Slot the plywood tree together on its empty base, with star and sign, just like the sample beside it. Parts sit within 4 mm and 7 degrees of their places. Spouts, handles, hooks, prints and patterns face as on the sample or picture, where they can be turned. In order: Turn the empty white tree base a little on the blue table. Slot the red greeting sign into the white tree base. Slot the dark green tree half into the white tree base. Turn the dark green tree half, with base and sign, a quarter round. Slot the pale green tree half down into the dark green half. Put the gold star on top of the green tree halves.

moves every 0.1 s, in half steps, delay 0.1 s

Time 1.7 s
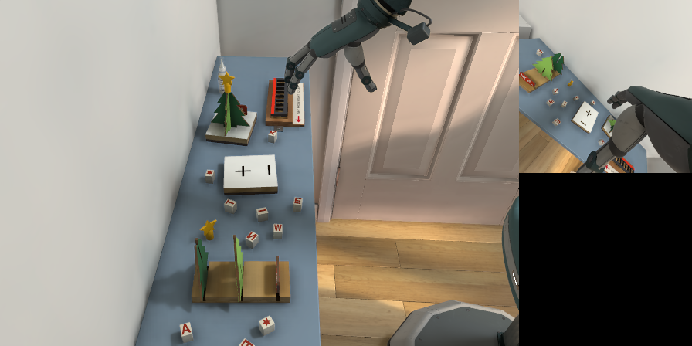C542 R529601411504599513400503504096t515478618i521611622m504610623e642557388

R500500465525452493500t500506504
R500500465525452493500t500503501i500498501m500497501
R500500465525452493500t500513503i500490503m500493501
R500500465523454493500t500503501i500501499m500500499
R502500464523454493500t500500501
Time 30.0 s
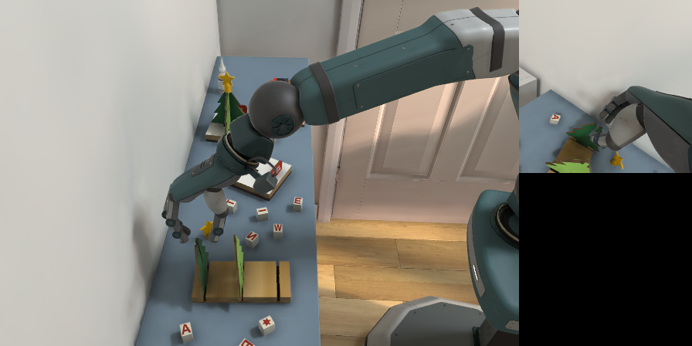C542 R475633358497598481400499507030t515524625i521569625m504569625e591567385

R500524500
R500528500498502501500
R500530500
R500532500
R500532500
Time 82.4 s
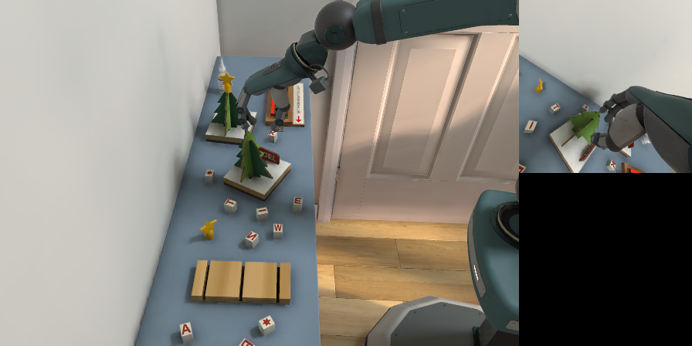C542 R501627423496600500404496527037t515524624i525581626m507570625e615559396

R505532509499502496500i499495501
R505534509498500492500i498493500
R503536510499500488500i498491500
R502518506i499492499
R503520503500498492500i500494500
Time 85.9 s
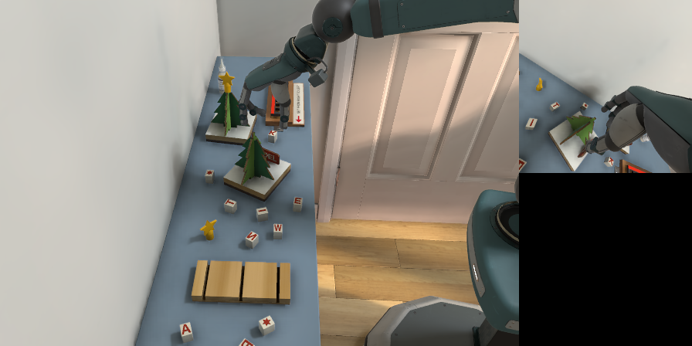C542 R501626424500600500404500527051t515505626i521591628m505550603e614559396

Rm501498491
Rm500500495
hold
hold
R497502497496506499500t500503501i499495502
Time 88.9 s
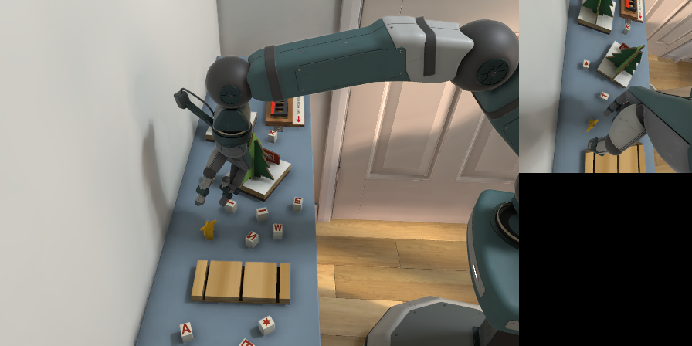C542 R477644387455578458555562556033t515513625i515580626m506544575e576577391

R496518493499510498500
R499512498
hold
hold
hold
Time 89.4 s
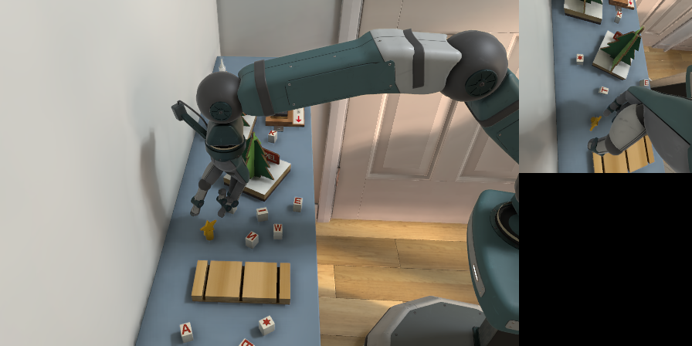C542 R476648385453580462562560550033t515513625i515580626m506544575e574579390

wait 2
R500508500500498500500
R499518498500496500500
R498528499
R498534501500498500500
R500532500
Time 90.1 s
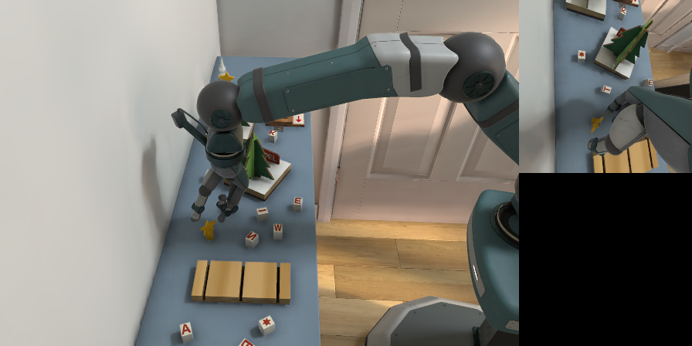C542 R476653385454580461561560551033t515513625i515580626m506544575e573580390

R502522499
R500510500
hold
hold
Rt500506500i500495500
hold
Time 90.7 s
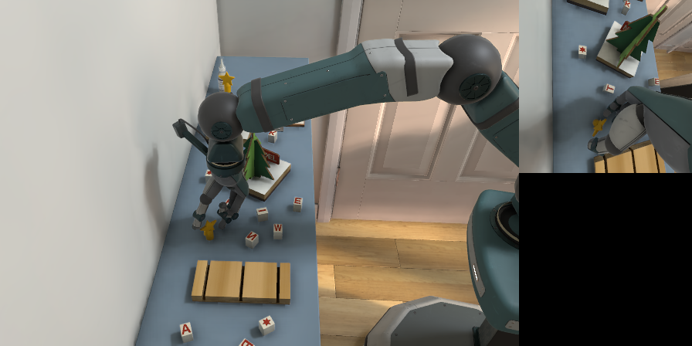C542 R476657385454580461561560552033t515513625i515580626m506544575e572581390

Rt500506500i500494500
Rt500505500i500494500
Rt500504500i500494500
Rt500504500i500494500
Rt500505500i500494500
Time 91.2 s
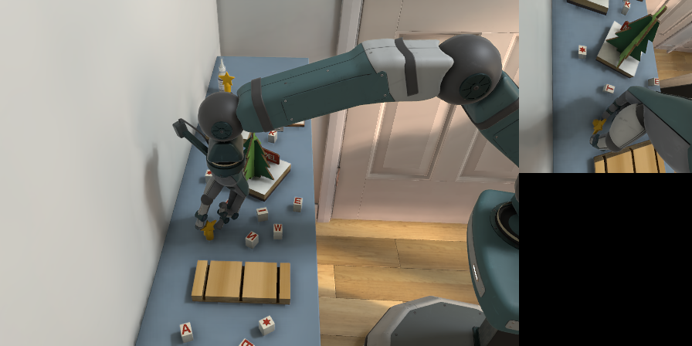C542 R476657385454580461561560552022t515521625i515572626m506544574e572581390

Rt500505500i500494500
Rt500505500i500494500
Rt500505500i501493500
Rt500505500i501493500
Rt500505500i501493500
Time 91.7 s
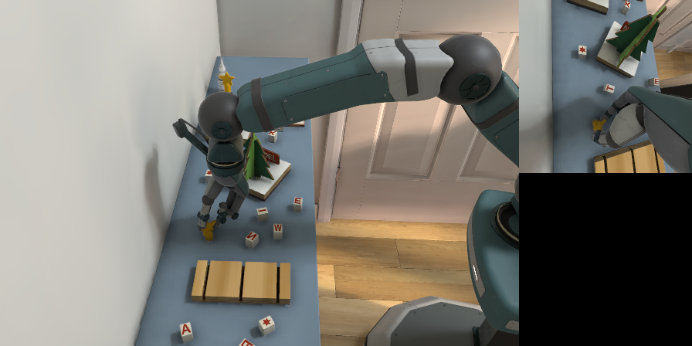C542 R476657385454580461561560552010t515528625i515563626m506544574e572581390

Rt500503499i500496499
Rt500506498i500494498m500500497
hold
Rt500509498i501492498m500500497
Rm500500497
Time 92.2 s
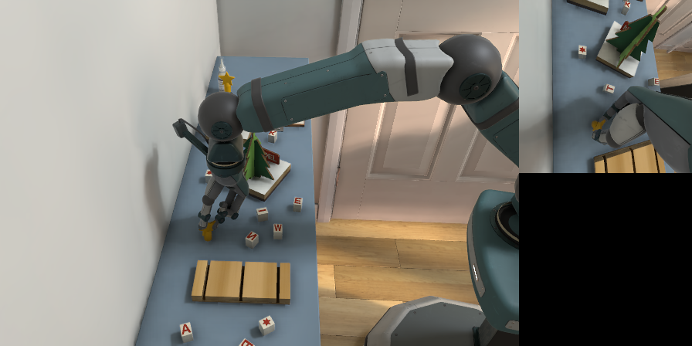C542 R476657385454580461561560552008t515529625i516559626m506544572e572581390

hold
Rm500500497
hold
R500494500t501508498m500500497
R502486499
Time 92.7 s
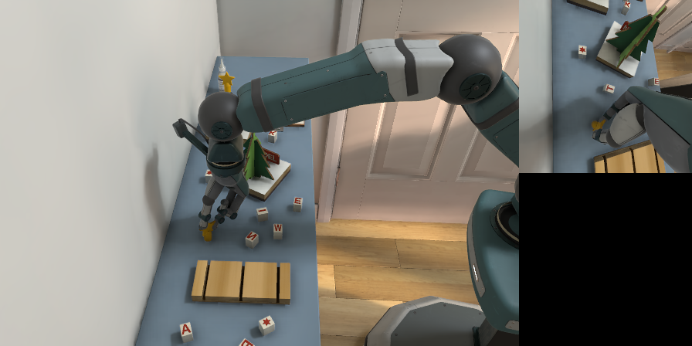C542 R476657385454580461561560552007t515530625i516559626m506544568e572581390

R502482499
R500482500
hold
hold
hold
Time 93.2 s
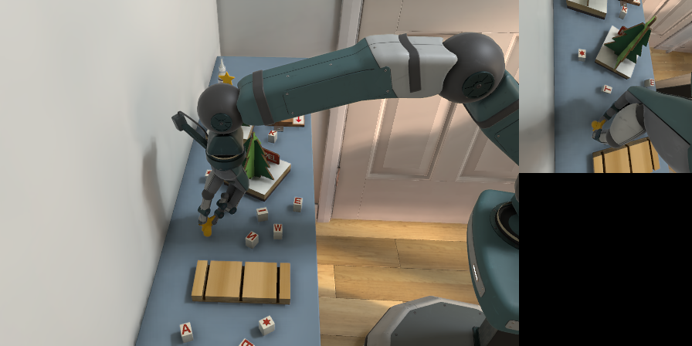C542 R476653385454580461561560552007t515530625i515559626m506544567e573580390

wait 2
R502494506500494500500
R504488513500486500500
R507480523500474500500
R511472530501462502500
R512466536501454502500
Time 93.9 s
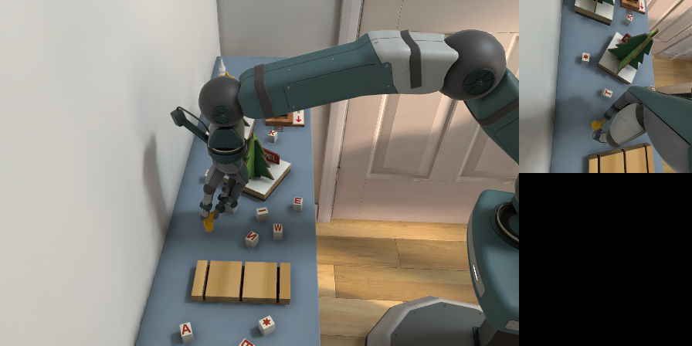C542 R477651388458580456555560558007t515530625i515559626m506544567e574579391

R513464538501450502500
R511462538501448502500
R512462540502446501500
R514462540502446501500
R513462538502448501500
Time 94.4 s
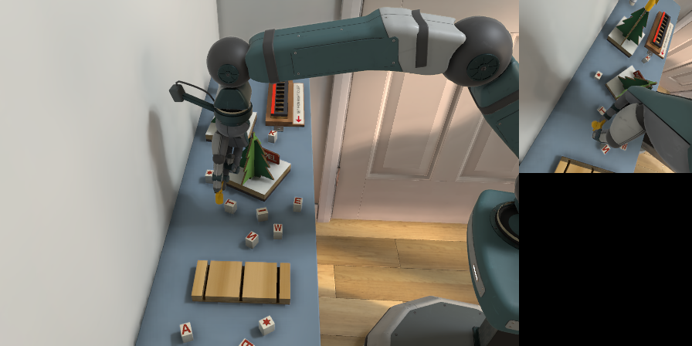C542 R481641397481580442521561577007t515530625i515559626m506544567e577577396

R511462538502448501500
R513466538502446501500
R513468538502446501500
R513468538502448501500
R513470538502448501500
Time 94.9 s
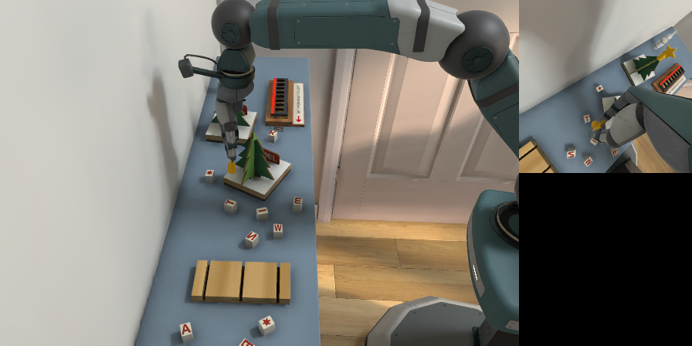C542 R486631408510581442480559578007t515530625i515559626m506544567e578577401

R513470538502446501500
R515468537504446501500
R514470535504448501500
R514474533504450501500
R513480532504454499500
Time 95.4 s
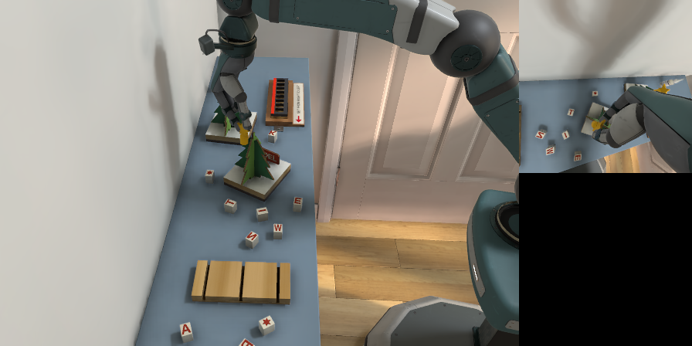C542 R490623419535583456444556561007t515530625i515559626m506544567e577578405

R509492524502464499500
R507502517502476499500
R504508507502488499500
R502508501500496500500
R500506500
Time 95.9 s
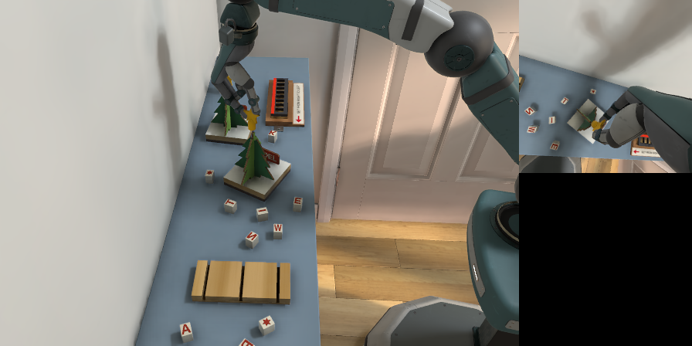C542 R493621425546583470429555543007t515530625i515559626m506544567e576580407

hold
hold
Rt502507499
hold
hold
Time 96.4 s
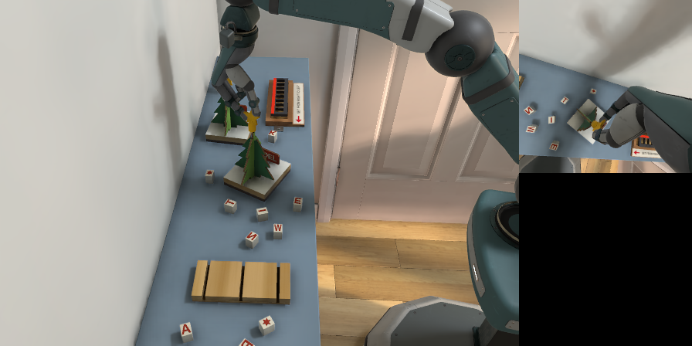C542 R493622425546583470428555543007t515530625i516559626m506544567e576579407

R501502498499500498500t501509498i501492497m500500499
R503504495499498496500i501491497
R501506498m500500498
R500506500499500498500
R501504502
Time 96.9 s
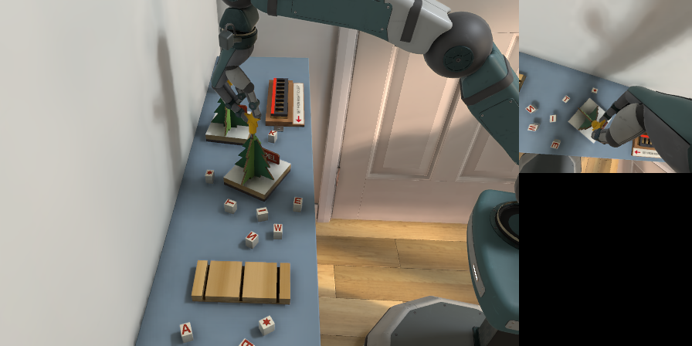C542 R494623424548583470429556542007t516529625i516559626m506545566e575580407

R501504502
R502506499
R500506500
R500506500
R500506500
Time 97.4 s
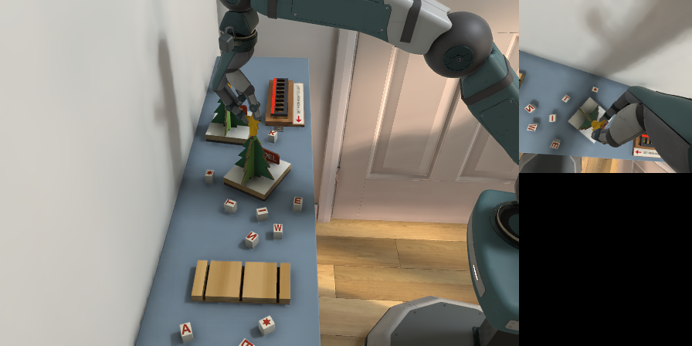C542 R494624425548582470429557542007t516529625i516559626m506545565e575580407

hold
hold
hold
R498506501
R498510499
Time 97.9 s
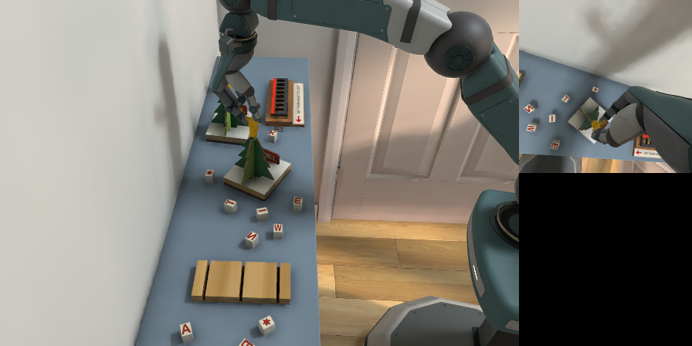C542 R494625425548582470429557542007t516529625i516559626m506545565e576580407

R498510499
R498510501
hold
R500504500
Rt500510497i501493498
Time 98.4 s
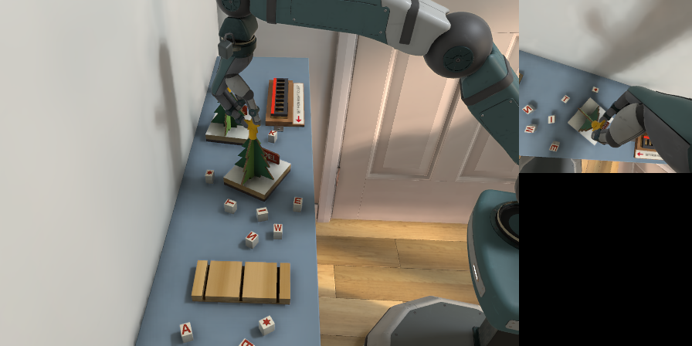C542 R493627425548582470429557542008t516529625i516558626m506544565e575580407

hold
hold
R500500500
hold
hold
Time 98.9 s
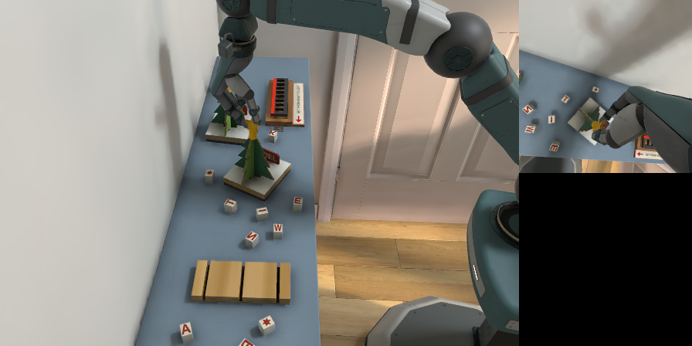C542 R493626424548582470429557542008t515529625i516558626m506544565e575580407

hold
R500500500
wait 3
Rt500507499i501495499
Rt500502500i500498500
Rt500499500i500501500
Rt500497500i499503500
Rt500495499i499506499m500500501
Rt500483499i499522498m500501503
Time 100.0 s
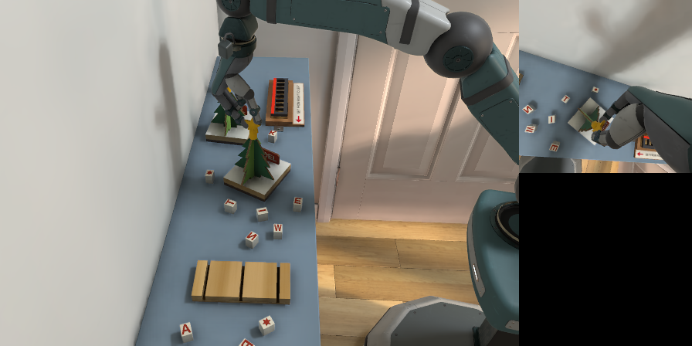C542 R493626424548582470429557542011t515526625i515560626m506544565e575580407

Rt500483499i500520499m500501504
Rt500491500i500514500m500501504
Rt500499500i500504500m500498506
Rm500498505
R500498500i500499500m500499504
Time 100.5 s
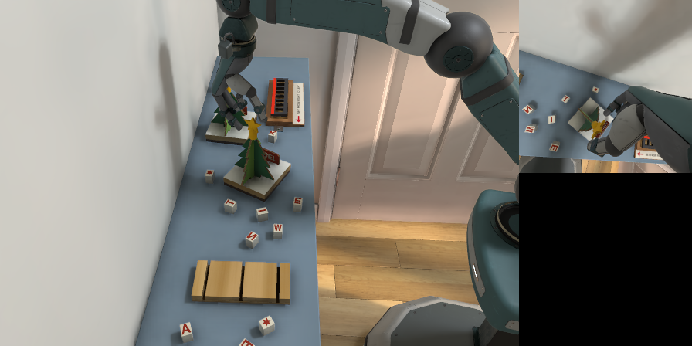C542 R493627424548582470429557542035t515512624i515580625m506544572e575580407

R500492500t500501500
R500484500
R500474500
R500468500
R500470500
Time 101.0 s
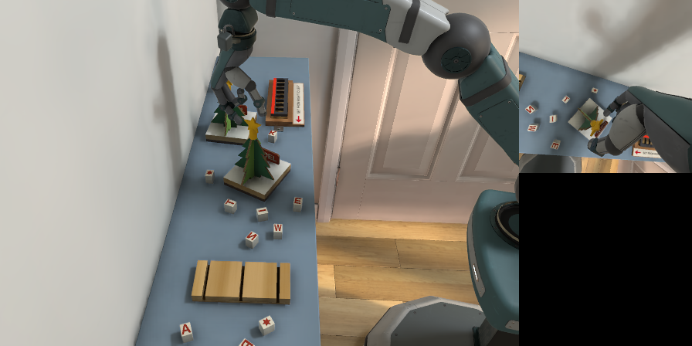C542 R493622424548582470429557542033t515513624i515580625m506544574e575580407

R500478500
R500490500
hold
R500500500
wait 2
R502494499
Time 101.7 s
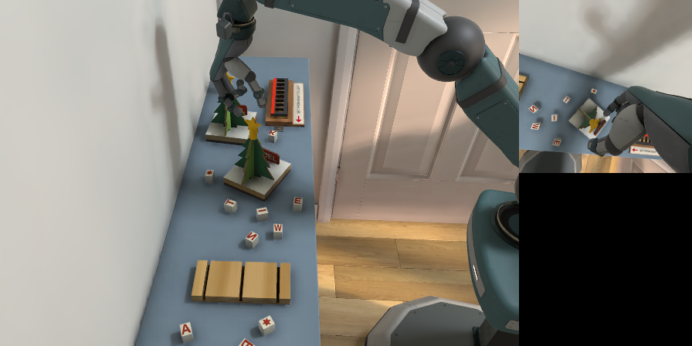C542 R493618424548582470429557542033t515513624i515580625m506544574e573582408

R504488499
R516478497
R533470492
R556470486
R574478483500502500500
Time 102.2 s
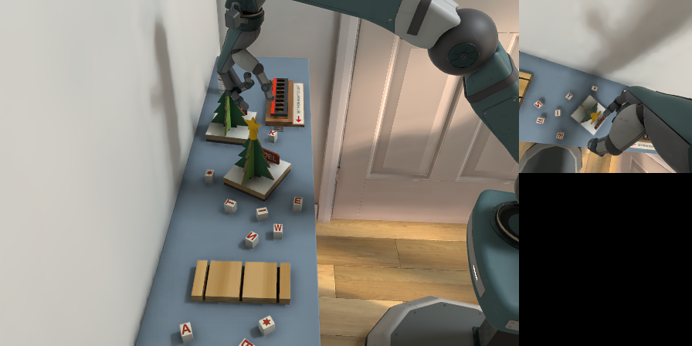C542 R498613423548582470429557542033t515514624i515580625m506544574e577578407

R580486481
R574494483
R554498486
R533500492
R514500498
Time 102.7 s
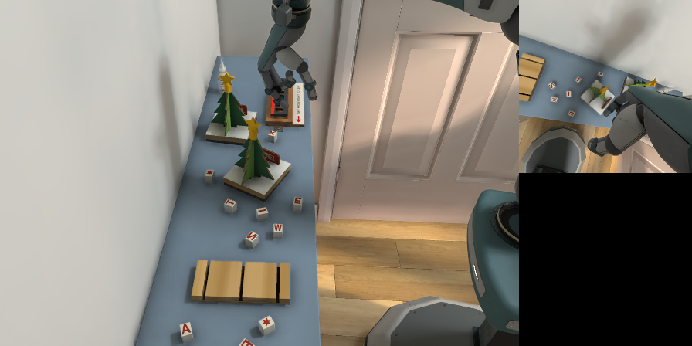C542 R517611419548582469430557543033t515514624i515580625m506544574e598565401

hold
R500500500
hold
hold
hold
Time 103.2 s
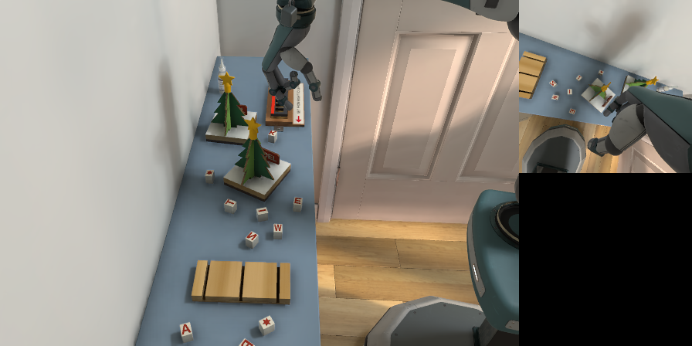C542 R518611419548582469430557543033t515514624i515580625m506544574e600564401

hold
hold
hold
hold
hold
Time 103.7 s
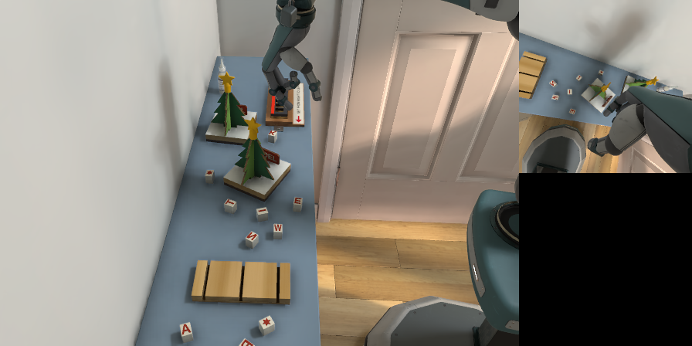C542 R518611419548582469430557543033t515514624i515580625m506544574e600564401

done
